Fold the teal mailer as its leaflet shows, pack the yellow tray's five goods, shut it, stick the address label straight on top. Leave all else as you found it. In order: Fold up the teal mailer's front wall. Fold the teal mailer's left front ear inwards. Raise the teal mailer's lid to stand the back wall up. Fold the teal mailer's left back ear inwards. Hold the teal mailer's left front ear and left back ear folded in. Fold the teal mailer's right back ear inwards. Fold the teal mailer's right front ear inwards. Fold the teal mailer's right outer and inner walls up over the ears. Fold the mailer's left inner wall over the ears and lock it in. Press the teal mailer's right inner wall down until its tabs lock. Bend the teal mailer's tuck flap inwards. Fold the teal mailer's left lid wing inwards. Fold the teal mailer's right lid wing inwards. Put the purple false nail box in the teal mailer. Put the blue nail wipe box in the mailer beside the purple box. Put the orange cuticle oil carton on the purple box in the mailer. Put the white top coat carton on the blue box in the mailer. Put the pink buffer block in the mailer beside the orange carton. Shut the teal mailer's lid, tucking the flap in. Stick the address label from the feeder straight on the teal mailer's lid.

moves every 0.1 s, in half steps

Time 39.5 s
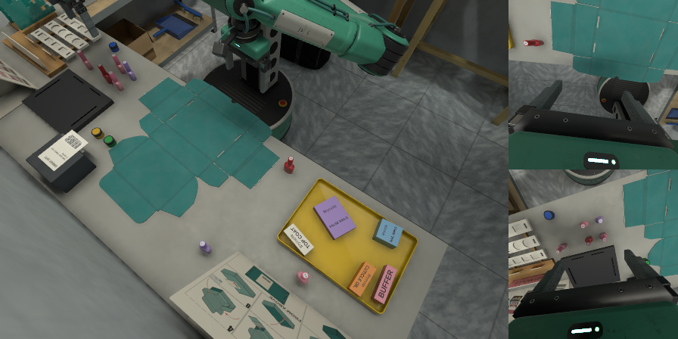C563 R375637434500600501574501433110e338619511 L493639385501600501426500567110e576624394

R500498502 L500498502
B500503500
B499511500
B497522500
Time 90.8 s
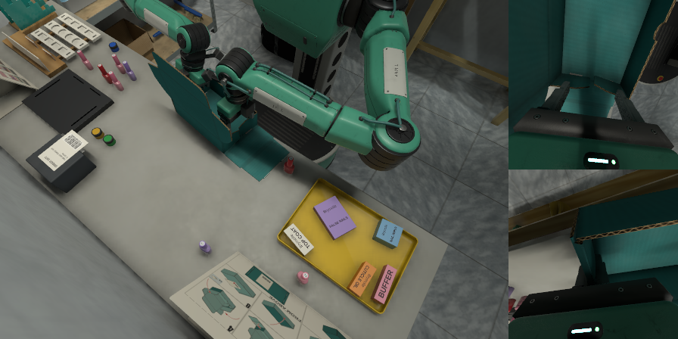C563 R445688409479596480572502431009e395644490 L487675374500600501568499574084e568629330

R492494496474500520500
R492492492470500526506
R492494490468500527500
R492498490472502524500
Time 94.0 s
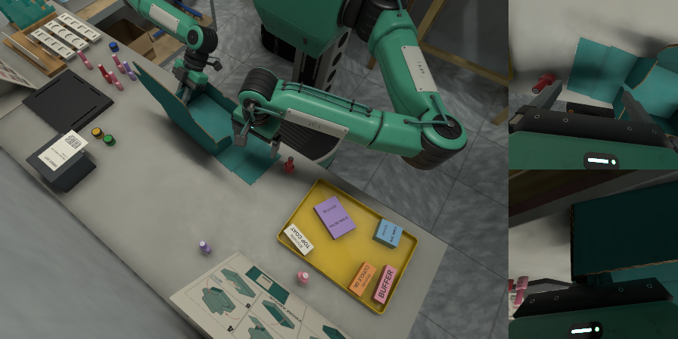C563 R436686403457578455572499431016e394644494 L498672354497600503420495560110e589626329

L494548486500536502500
L498550494500518500500
L498538498500506500500
L498520502
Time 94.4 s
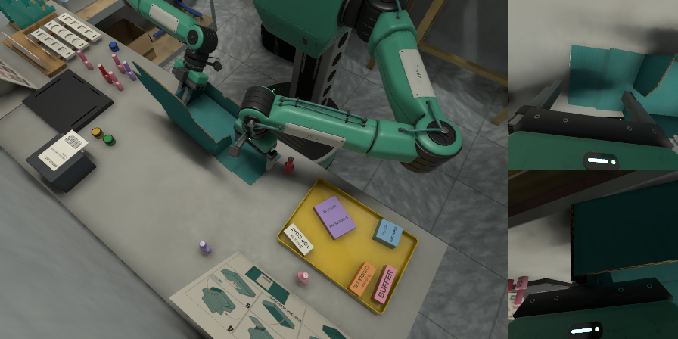C563 R436686403457578455572499431016e394644494 L497681352497600504428495570110e589630329

hold
L500500502
hold
L500504500
L502524500
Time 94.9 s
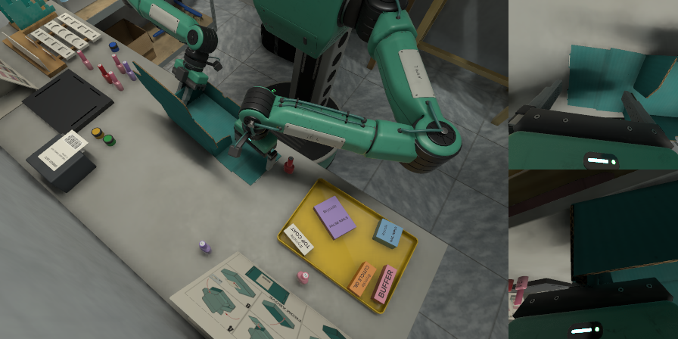C563 R436686403457578455572499431016e394644494 L498682352497600504428495569110e590631329

L506542498500498500500
L504544500
L498534504
L488518512
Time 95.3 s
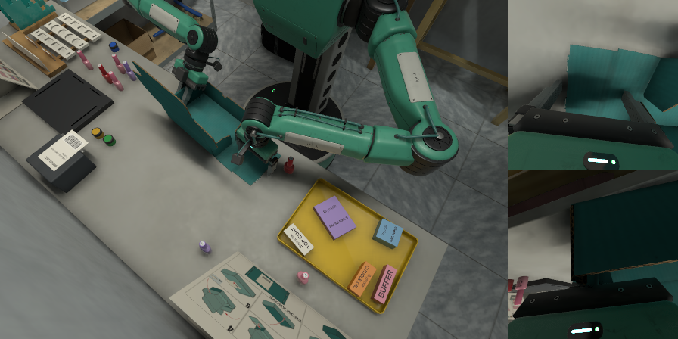C563 R436686403457578455572499431016e394644494 L498691352497600504428495569110e590635330

L480506518
L482502518
L492494510
L494480508504500506500e504492500
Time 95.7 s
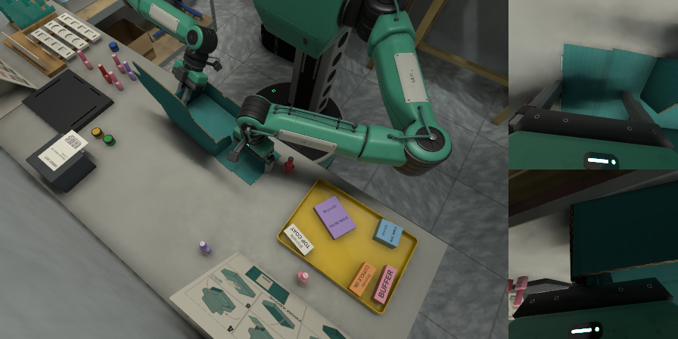C563 R436686403457578455572499431016e394644495 L497691354498600503427497569110e587635329

L492468510508500508500e508488500
L490462512512500514500e520492500
L490460512518500520500e532500503
L490462512522502524500e538506505
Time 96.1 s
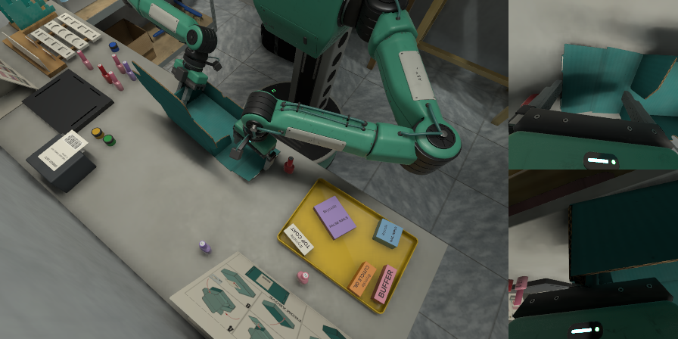C563 R436686403457578455572499431016e394643495 L496683355489599510428486568110e592633330

L490462512524502526500e546504505
L490464512526500526500
L488462514528500526500
L480464522526500526500
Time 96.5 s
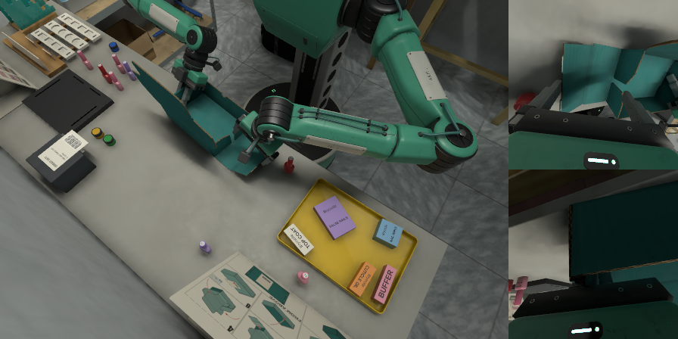C563 R436686403457578455572499431016e394643495 L494675356472592527433461563110e601634331

L467472533522500522500
L451492547
L439512559502500502500
L441528559
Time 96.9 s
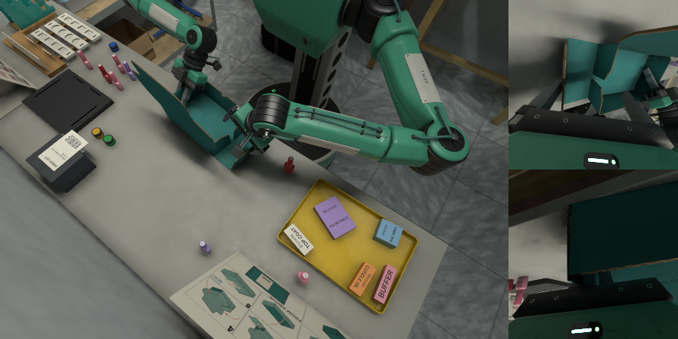C563 R436686403457578455572499431016e394643495 L485673365464587534437450560110e595637330

L461532539
L498506504500500502500
L530480472498500498500e530482500
L543490461492500490500
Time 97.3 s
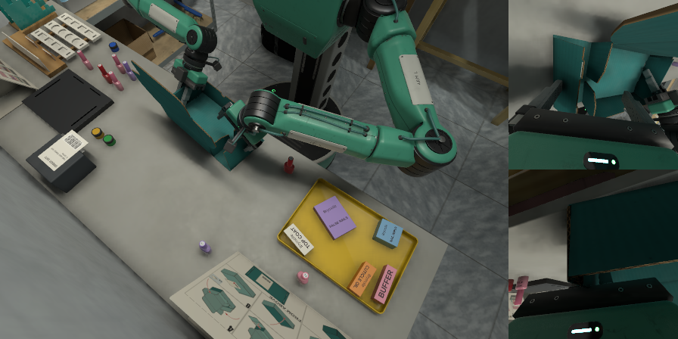C563 R436686403457578455572500431016e394643495 L484675366465588533436452560110e593637330

L537518465482500482500
L518546480472500472500
L502558498467500465500
L494550506470500470500
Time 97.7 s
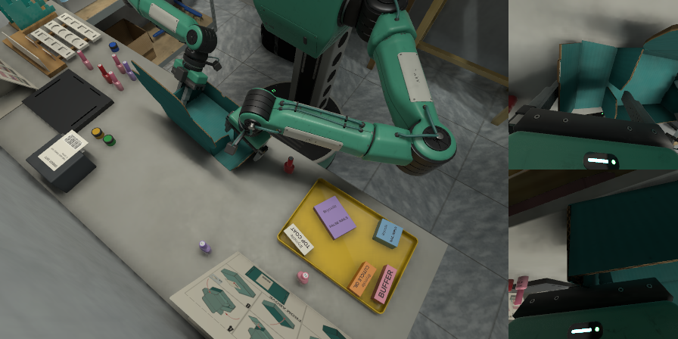C563 R436686403457578455572500431016e394643495 L488683362483597516430477567110e587634329

L494536506478500478500
L496516502488500488500
L498504502
hold
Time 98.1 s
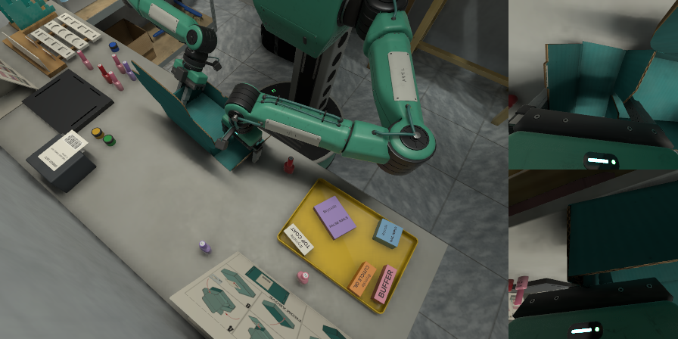C563 R436686403457578455572499431016e394643495 L488688362494600506428491569110e579634329

hold
hold
hold
L492512506498500498500
L482522514494502496500
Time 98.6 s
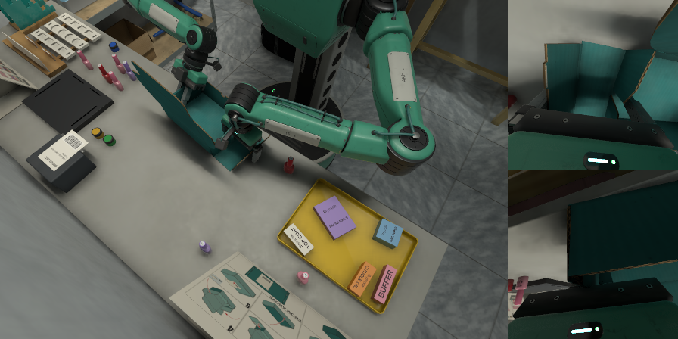C563 R436686403457578455572500431016e394643495 L487689363494600506428492569110e578634330

L476518520496502496500
L476504524e464494503
L482494518e480494502
L492482508
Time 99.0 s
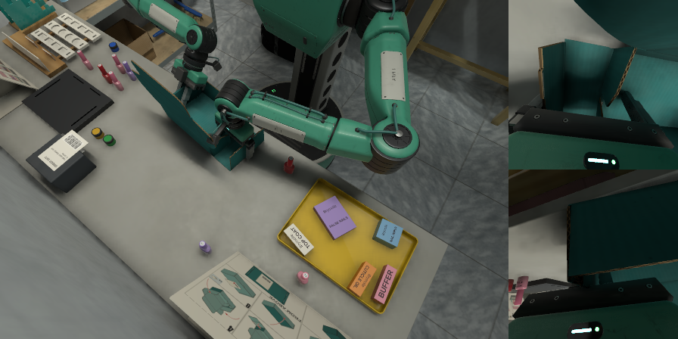C563 R436686403457578455572500431016e394643495 L483690366497600503428496569110e571634330

L496468506506500508500
L494458506512500514500
L494456506518500518500
L496458506522500522500
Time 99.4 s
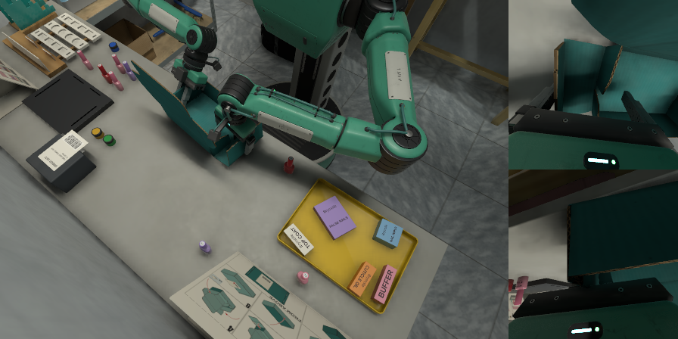C563 R436686403457578455572499431016e394643495 L482683367488599511429484569110e575633330

L496460506524502524500
L496460506526502524500
L492460508528500526500
L490462510528500530500
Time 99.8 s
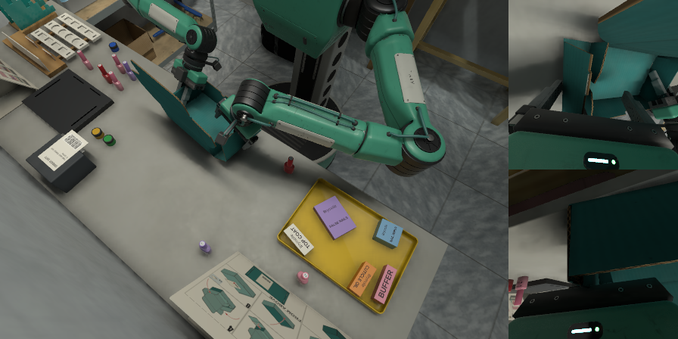C563 R436686403457578454572499431016e394643495 L481674369470591530435458563110e586636330

L484466516531500533500e542526507
L480472522533500535500e538532509
L482488520531500533500
L486506514528500526460
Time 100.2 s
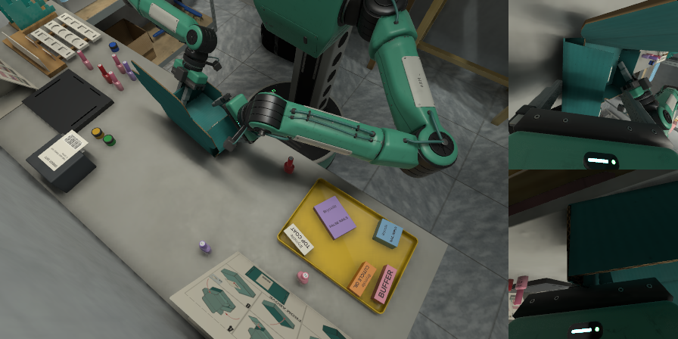C563 R436686403457578455572500431016e394643495 L478666371450572548449431550109e596642331

L490522510516500514460
L494534506504500504460
L498530502500500500472
L504524498496500496500
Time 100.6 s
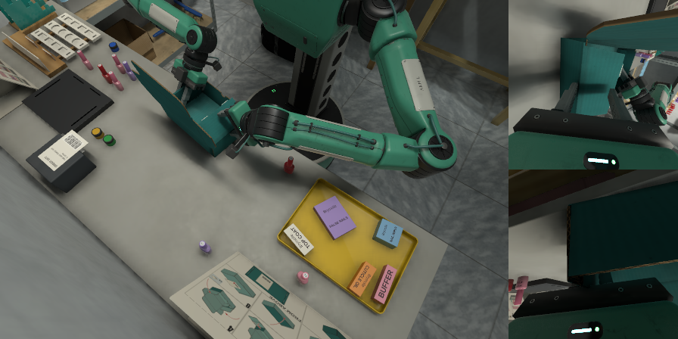C563 R436686403457578455572500431016e394643495 L478670372447567551452426547055e598646332

L504514498486500486500
L500512502478500478493
L496512502470500474500
L498514502464498471495
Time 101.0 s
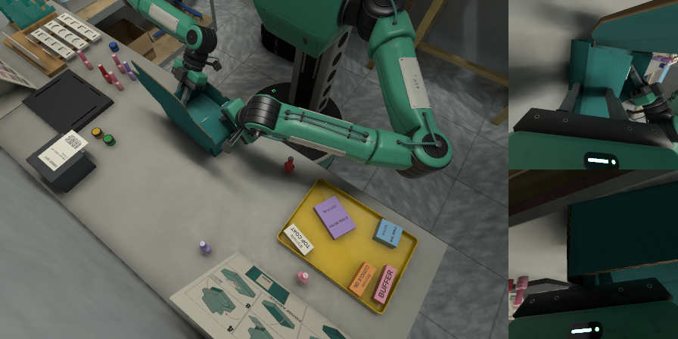C563 R436686403457578455572500431016e394643495 L478673371458581540442442557048e591641331

L498514500460498471500e434452491
L496516498458498473500
L496518496456496479500
L496522496454494483495
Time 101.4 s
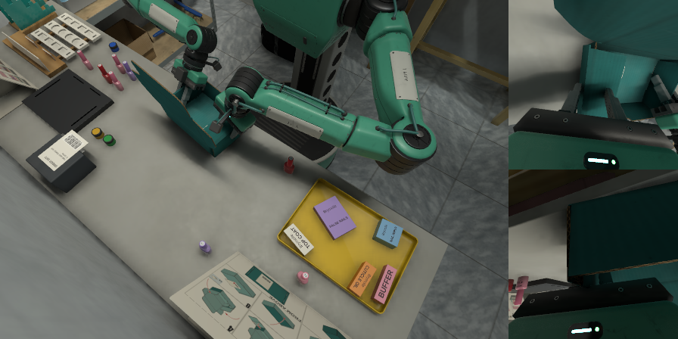C563 R436686403457578455572500431016e394643495 L477677371474596511433474569043e577632329

L496534490454492485500
L494548486458494489495
L496552486472496496500
L500546490488498502500
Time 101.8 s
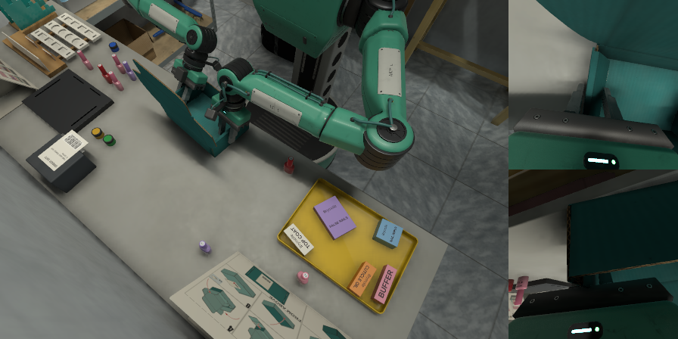C563 R436686403457578455572499431016e394643494 L476685369482597482429499570033e566631331

L502530492
L504512494498500500467
L504502496
R500500500500500500500 L500500500500500500500
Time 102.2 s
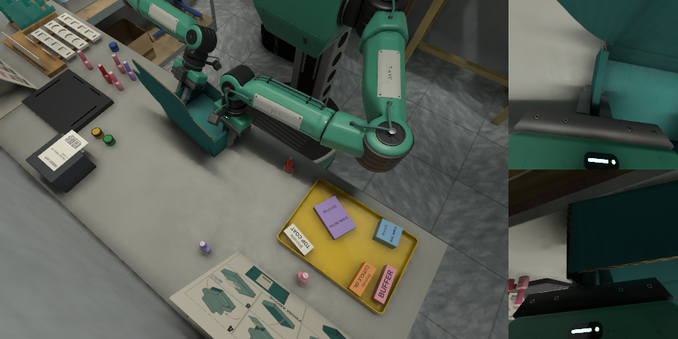C563 R435686403457578455572500430017e394643494 L477688367481596480428500569009e567632330

hold
hold
hold
hold
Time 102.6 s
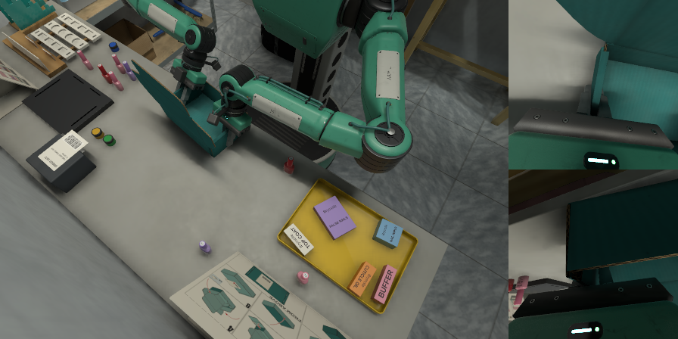C563 R435686403457579456572500430017e394643494 L477688367481596480428500569009e567632331

L498500506500502504506
L496500504490502512500
L492498502478502524500
L492498500474502530500
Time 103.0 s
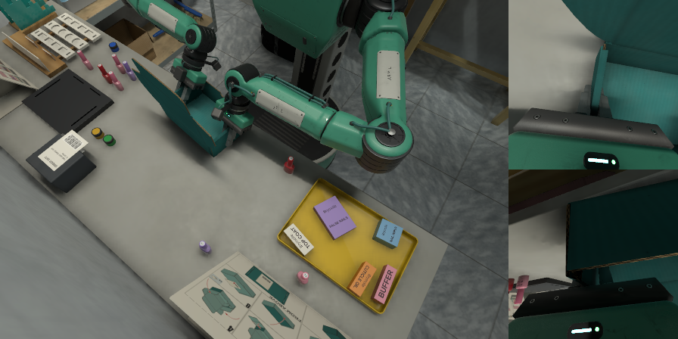C563 R435686403457578455572500430017e394643495 L476688366472591470428501570009e568632330

L492498500473502532500
L492504500478502526500
L492510502482502520500
L494516502486502516500
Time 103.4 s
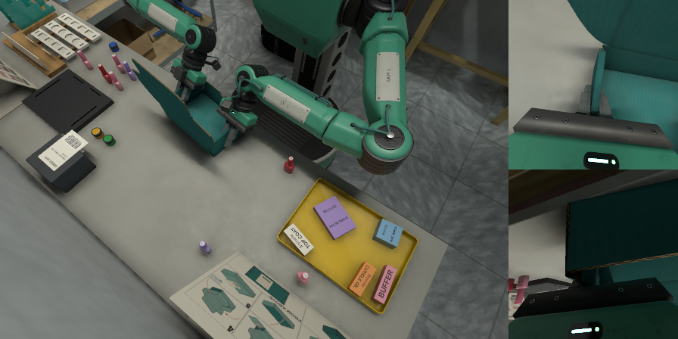C563 R435686403457579455572500430017e394643495 L475687365460581458428500570010e569635330

R506496500500500500516 L494522502488502516500e502520502
R512470506504498496500 Le500516502
R518436514508498490500 L498524502492500510514
R520406522512498488500 L500524500492498508507
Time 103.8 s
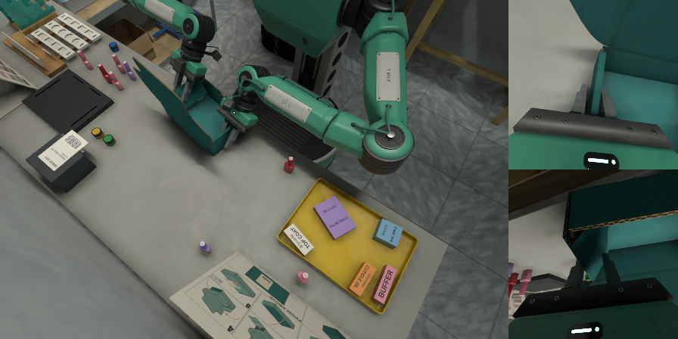C563 R438677406461583459572500431033e393639494 L474687365457579457429499570024e569635330

R520394524512500486500 L500522500
R512412518510510478500
R496442514511520466500
R482470514509532452500 L500518502
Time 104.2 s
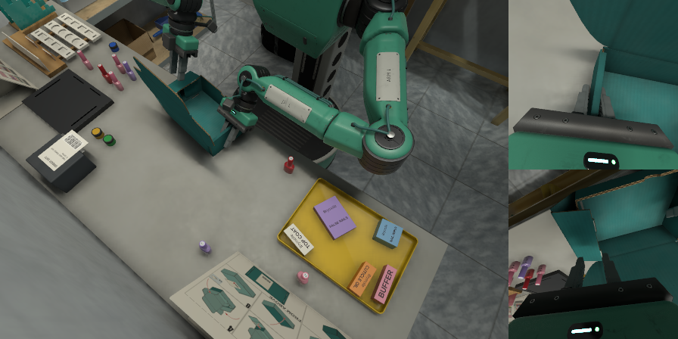C563 R438660410476592469564491423033e392630494 L474687365457579457429499570017e569635330

R476486514505544442504 L500514502
R474490514505548438500 L498512502
R474488512505550436500
R472488512505550436500
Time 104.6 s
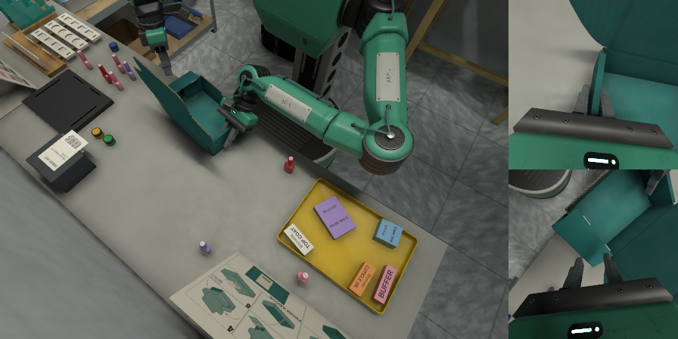C563 R433658412512596476522474406037e391634505 L474687365456579457429499570017e569635330

R472488510505550436505
R472486510505550436500
R472484508505550436500
R470482506505550436500
